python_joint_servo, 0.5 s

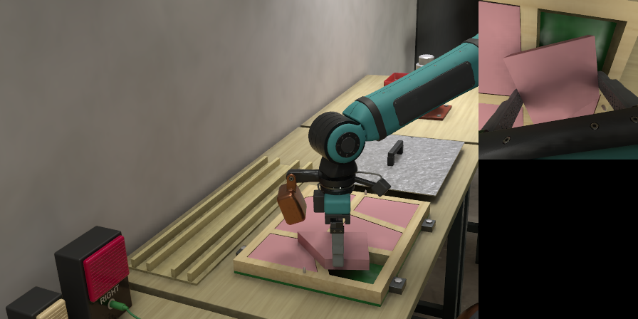R joints -42 -1 109 0 71 27, 488 384 49, 0 0 -100, -25 97 0, 107. Base. Camera 220 1420 646, 38 -85 -36, -92 -39 -6
arm.servo_j([-0.730, -0.010, 1.911, 0.003, 1.241, 0.473])
arm.gripper.move(0.107)
base.move(0.000, 0.000, 0.000)

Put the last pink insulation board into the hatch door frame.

arm.servo_j([-0.788, -0.025, 1.913, 0.003, 1.254, 0.834])
arm.gripper.move(0.099)
